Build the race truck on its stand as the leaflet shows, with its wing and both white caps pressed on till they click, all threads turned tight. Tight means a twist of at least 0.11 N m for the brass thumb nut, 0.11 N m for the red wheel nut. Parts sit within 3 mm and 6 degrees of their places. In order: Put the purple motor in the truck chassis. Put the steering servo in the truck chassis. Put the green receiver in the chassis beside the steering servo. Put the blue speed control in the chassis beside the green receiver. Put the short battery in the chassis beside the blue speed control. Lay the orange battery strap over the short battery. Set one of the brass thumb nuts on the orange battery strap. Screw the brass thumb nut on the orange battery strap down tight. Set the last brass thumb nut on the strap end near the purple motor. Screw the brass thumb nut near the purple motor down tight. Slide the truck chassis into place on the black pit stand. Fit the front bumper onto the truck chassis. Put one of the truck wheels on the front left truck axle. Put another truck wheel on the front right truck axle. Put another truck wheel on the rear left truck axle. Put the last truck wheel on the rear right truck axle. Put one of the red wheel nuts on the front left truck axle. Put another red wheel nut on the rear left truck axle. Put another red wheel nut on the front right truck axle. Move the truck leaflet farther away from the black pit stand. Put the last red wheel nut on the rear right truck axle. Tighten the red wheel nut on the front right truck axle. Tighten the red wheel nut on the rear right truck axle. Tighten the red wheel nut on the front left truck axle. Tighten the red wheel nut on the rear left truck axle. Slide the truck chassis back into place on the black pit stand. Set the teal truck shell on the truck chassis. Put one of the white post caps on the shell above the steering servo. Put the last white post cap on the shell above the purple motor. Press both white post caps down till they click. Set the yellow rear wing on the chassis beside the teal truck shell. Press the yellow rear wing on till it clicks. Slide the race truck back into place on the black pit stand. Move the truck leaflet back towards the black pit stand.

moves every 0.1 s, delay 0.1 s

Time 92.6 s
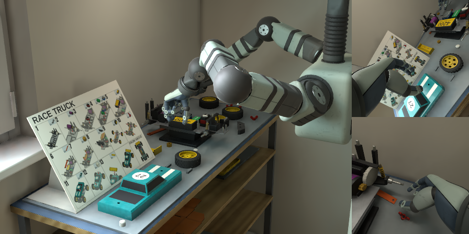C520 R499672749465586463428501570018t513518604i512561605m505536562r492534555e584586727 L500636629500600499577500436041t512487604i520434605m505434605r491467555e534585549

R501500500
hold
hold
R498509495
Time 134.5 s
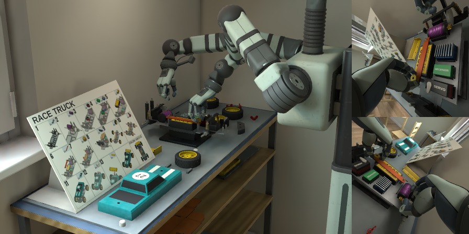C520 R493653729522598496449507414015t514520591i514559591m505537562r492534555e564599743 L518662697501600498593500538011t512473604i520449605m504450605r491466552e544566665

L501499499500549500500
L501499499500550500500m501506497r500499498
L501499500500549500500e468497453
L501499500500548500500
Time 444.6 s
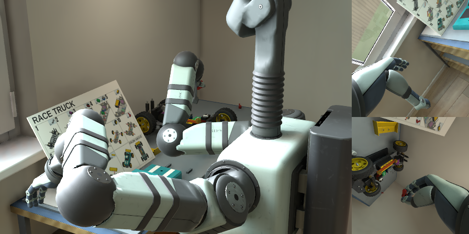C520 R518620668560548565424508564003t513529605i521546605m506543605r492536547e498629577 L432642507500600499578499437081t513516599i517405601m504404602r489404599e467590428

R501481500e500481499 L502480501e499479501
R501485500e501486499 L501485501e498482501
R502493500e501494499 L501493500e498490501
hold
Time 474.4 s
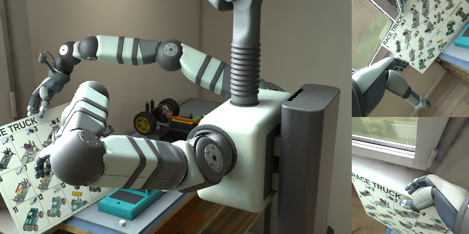C520 R400622600491572431427543553025t512520605i520558606m505557605r492533556e497581610 L432636527500600499578499437081t513516599i517405601m504404602r489404599e461585448

R504485516
R505482517r500500497
R505488510r500500495
hold
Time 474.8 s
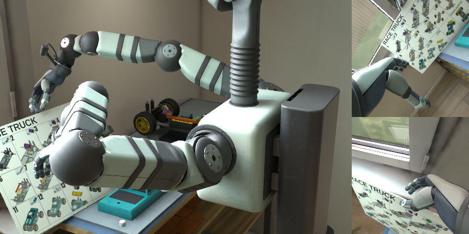C520 R401617606492571430427543553024t512521605i520558606m505557605r492534559e497582611 L432636527500600499578499437081t513516599i517405601m504404602r489404599e461585448

R502499500
hold
hold
R506489499
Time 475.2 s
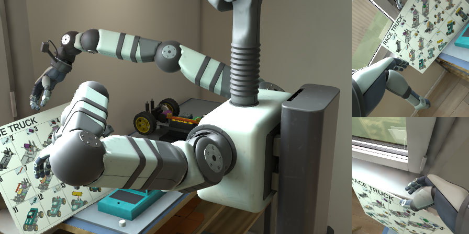C520 R401616606492571430427543553024t512521605i520558606m505557605r492534556e497582610 L432636527500600499578499437081t513516599i517405601m504404602r489404599e461585448

R511478496
R518469492
R526468487
R534476484
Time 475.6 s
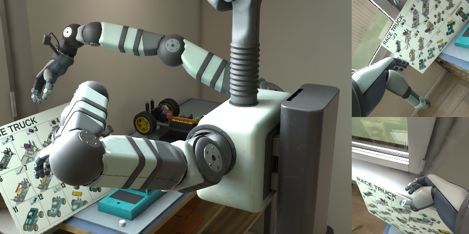C520 R405607604491571430427543553024t512521605i520558606m505557605r492534556e503572612 L432636527500600499578499437081t513516599i517405601m504404602r489404599e461585448

R539487481
R541498479
R540506478e530486525
R536518480
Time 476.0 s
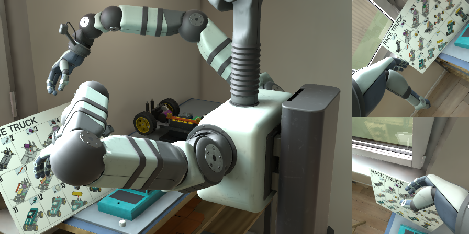C520 R421603596491571430427543553024t512521605i520558606m505557605r492534556e518560622 L432636527500600499578499437081t513516599i517405601m504404602r489404599e461585448

R529528484
R521531489
R513527493
R507516497
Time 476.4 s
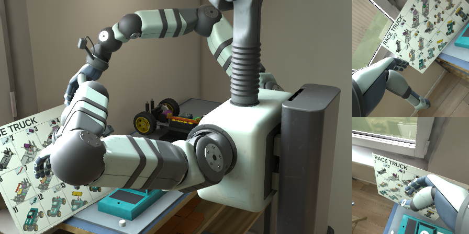C520 R431613590491571430427543553024t512521605i520558606m505557605r492534556e523562629 L432636527500600499578499437081t513516599i517405601m504404602r489404599e461585448

hold
hold
hold
B500498500
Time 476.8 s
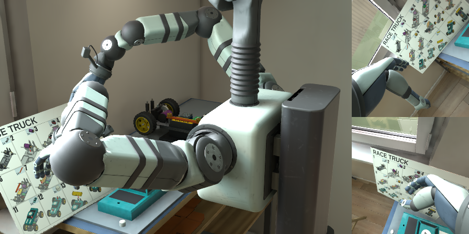C520 R432616589491571430427543553024t512521605i520558606m505557605r492534556e523562630 L432636527500600499578499437081t513516599i517405601m504404602r489404599e461585448

B500491500
B500481500
B500471500
B500462500
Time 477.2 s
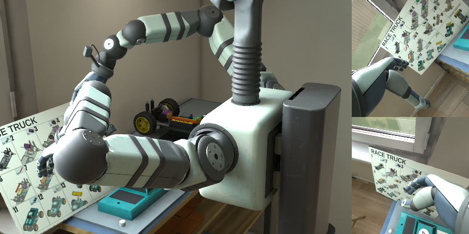C520 R435616595491571431427543553024t512521605i520558606m505557605r492534556e527562636 L435636533500600499578499437081t513516599i517405601m504404602r489404599e464584454

B500453500
B499445500
B499439500
B500434500
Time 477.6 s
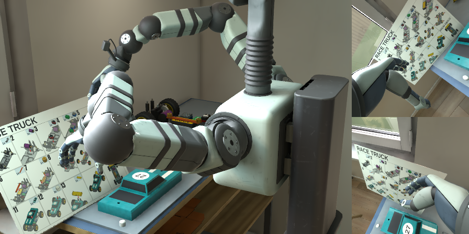C520 R446616614491571430427543553024t512521605i520558606m505557605r492534556e538562655 L446636552500600499578499437081t513516599i517405601m504404602r489404599e475584473

B500430500
B500430500
B499430500
B499429500
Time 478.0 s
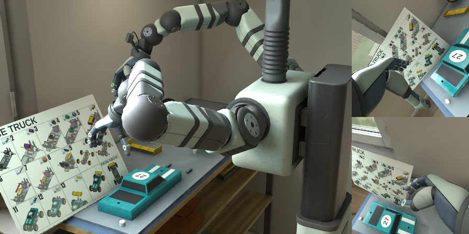C520 R461616640491571430427543553024t512521605i520558606m505557605r492534556e551562680 L460636578500600499578499437081t513516599i517405601m504404602r489404599e489585499

B499431500
B500435500
B500441500
B500447500
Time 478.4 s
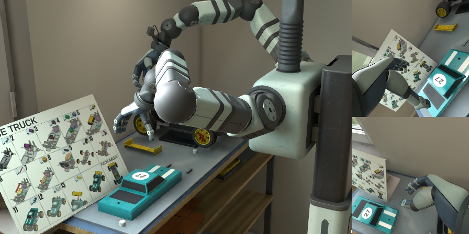C520 R474616664491571430427543553024t512521605i520558606m505557605r492534556e565562704 L474636602500600499578499437081t513516599i517405601m504404602r489404599e503585522

B500455500
B500464500
B500473500
B500483500
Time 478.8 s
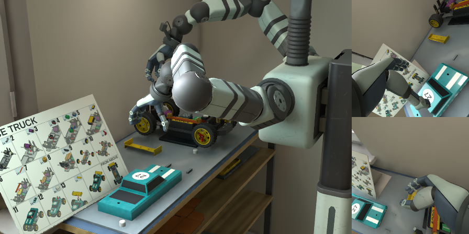C520 R482616678491571430427543553024t512521605i520558606m505557605r492534556e571562716 L481636615500600498578499437081t513516599i517405601m504404602r489404599e509585534

hold
hold
hold
hold
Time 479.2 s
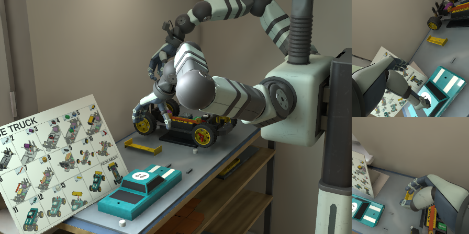C520 R482616679491571430427543553024t512521605i520558606m505557605r492534556e573562720 L482636617500600499578499437081t513516599i517405601m504404602r489404599e511585538

hold
hold
hold
hold
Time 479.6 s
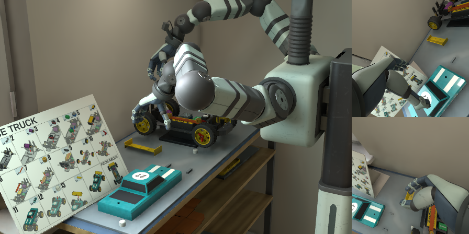C520 R483616680491571430427543553024t512521605i520558606m505557605r492534556e573562720 L482636617500600499578499437081t513516599i517405601m504404602r489404599e511585538

hold
R509502510501498501500
R517505522503497501500
R526508533504495502500
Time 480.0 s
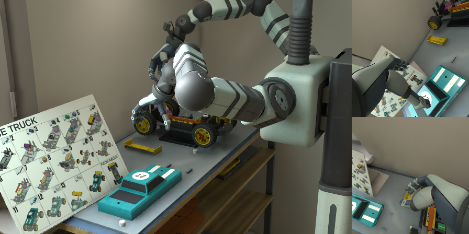C520 R485617683492573432426541552024t512521605i520558606m505557605r492534556e577562723 L482636617500600499578499437081t513516599i517405601m504404602r489404599e511585538

R531509539505494502500
R532510541506493502500
R531510541507493502500
R532510541507492502500
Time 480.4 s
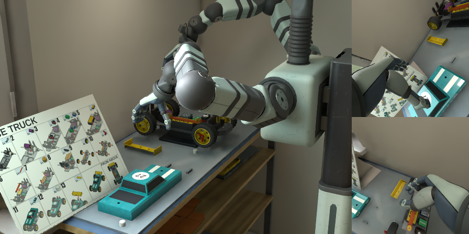C520 R498621700496578437420535548024t512521605i520558606m505557605r492534556e589564732 L482636617500600499578499437081t513516599i517405601m504404602r489404599e511585538

R532509541507491502500
R532508541508490503500
R532508541509490503500
R532508541510489503500e528511512
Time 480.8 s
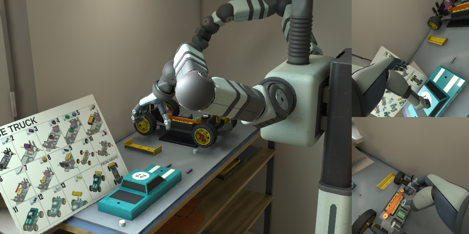C520 R510625718500584446412526540024t512521605i520558606m505557605r492534556e603567738 L482636617500600499578499437081t513516599i517405601m504404602r489404599e511585538

R531507540510489503500
R532508541511488503500
R532509540511487503500
R532510540511487504500
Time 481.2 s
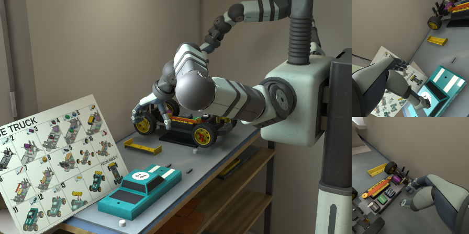C520 R523629736504592460405516528024t512521605i520558606m505557605r492534556e615571742 L482636617500600499578499437081t513516599i517405601m504404602r489404599e511585538

R532511540511487504500
R532513539512487504500
R531514539512487503500
R531516539511487503500
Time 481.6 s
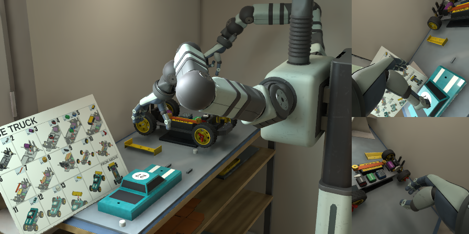C520 R536635754504597476401507512024t512521605i520558606m505557605r492534556e625577744 L482636617500600499578499437081t513516599i517405601m504404602r489404599e511585538

R530518537510488503500
R530522537509490503500e515519505
R529524536509491503500e512519505
R528527535507492502500e508517505
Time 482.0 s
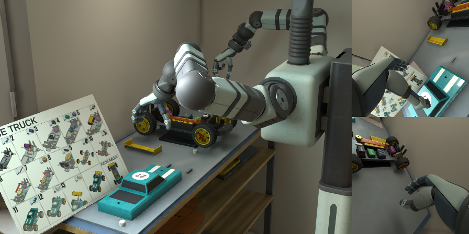C520 R548644770502599489400502498024t512521605i520558606m505557605r492534556e632584746 L482636618500600499578499437081t513516599i517405601m504404602r489404599e511585538

R527528533506494501500
R525531532505495501500
R525533532504496501500
R525532531503497501500
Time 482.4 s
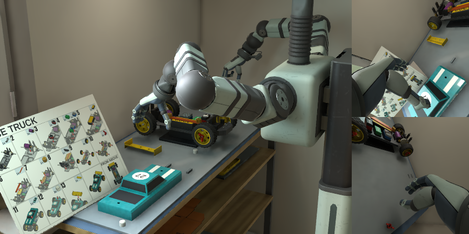C520 R558657785501600496400500490024t512521605i520558606m505557605r492534556e633590748 L482636618500600499578499437081t513516599i517405601m504404602r489404599e511585538

R525532530503497501500
R521527526503497501500
R517521520503498501500
R509511511
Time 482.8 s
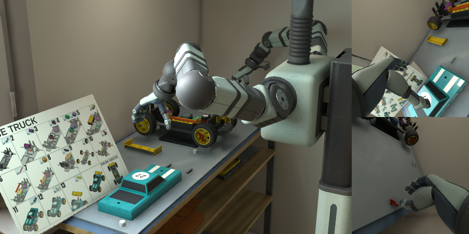C520 R567669796499600500401499486024t512521605i520558606m505557605r492534556e631595750 L482636618500600499578499437081t513516599i517405601m504404602r489404599e511585538

R503503503501499500500
hold
hold
hold
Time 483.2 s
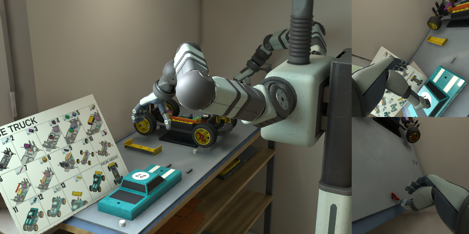C520 R567670798499600500401499485024t512521605i520558606m505557605r492534556e630595750 L482636618500600499578499437081t513516599i517405601m504404602r489404599e511585538

hold
R501498498
R500498496
hold
hold
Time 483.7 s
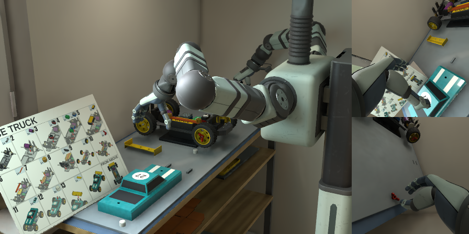C520 R567669797499600500401499485024t512521605i520558606m505557605r492534556e630595750 L482636618500600499578499437081t513516599i517405601m504404602r489404599e511585538

hold
R499511498500501500500
R498522497
R499526497
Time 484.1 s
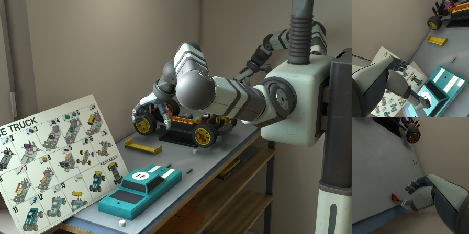C520 R567673796500600500401500486024t512521605i520558606m505557605r492534556e629597751 L482636618500600499578499437081t513516599i517405601m504404602r489404599e511585538

R500521498
R501518499
R501515499
R501508499
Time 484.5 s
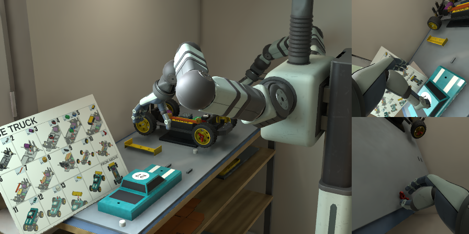C520 R567682796500600500401500486024t512521605i520558606m505557605r492534556e628601752 L482636618500600499578499437081t513516599i517405601m504404602r489404599e511585538

hold
hold
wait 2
Rt500504500i500496500m500497501
Rt500506500i500494500m500496500
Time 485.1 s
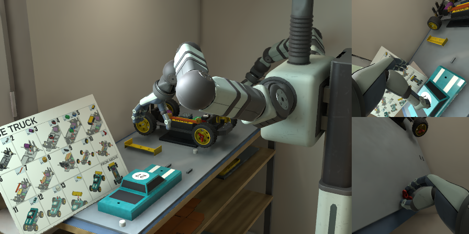C520 R567683796499600500401500486023t512521605i520557606m505557605r492534556e627601752 L482636618500600499578499437081t513516599i517405601m504404602r489404599e511585538

R500500498i500494500m500495500
Rt500507500i500494500m500494500
Rt500508499i500494500m500495500
Rt501509499i500494500m500495500
